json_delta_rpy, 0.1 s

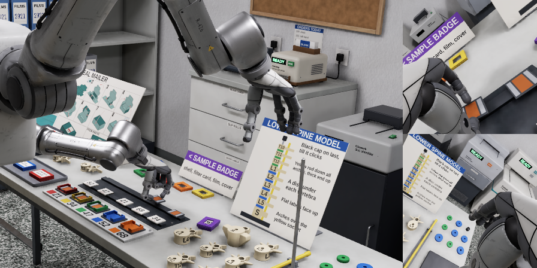R 487 -427 400, 0 0 -100, 100 0 0, 104, tips 9 -10 133, 25 112 135, 7 113 135, -11 113 131. L 615 115 31, 0 1 -100, -100 -1 0, 13, tips 16 -30 122, 18 -72 124, 7 -47 75, -11 -43 67. Base. Camera -470 -1332 782, 62 73 -29, 77 -64 5

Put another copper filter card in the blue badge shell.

{"left": {"position": {"x": -16.0, "y": -1.1, "z": 5.0}, "rotation": {"roll": 0.1, "pitch": 0.4, "yaw": 0.5}, "grip": 0.00, "thumb": {"thumb_x": 0.1, "thumb_y": -1.6, "thumb_z": -0.7}, "index": {"index_x": 0.2, "index_y": 1.8, "index_z": -0.5}, "middle": {"middle_x": 0.0, "middle_y": 0.0, "middle_z": -1.2}}}
